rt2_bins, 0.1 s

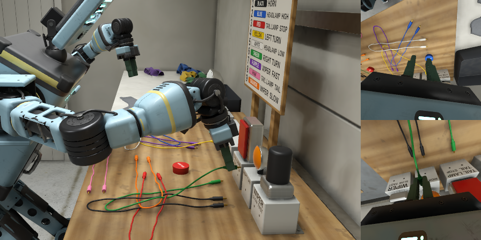R 655 -369 118, 34 1 -94, 0 100 2, 10. L 369 391 217, 22 -14 -97, 51 86 -1, 26. Base. Camera 445 -1268 519, 8 95 -30, 100 -8 3

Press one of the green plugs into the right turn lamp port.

0 128 128 128 128 128 128 254 128 128 128 128 128 128 194 128 128 128
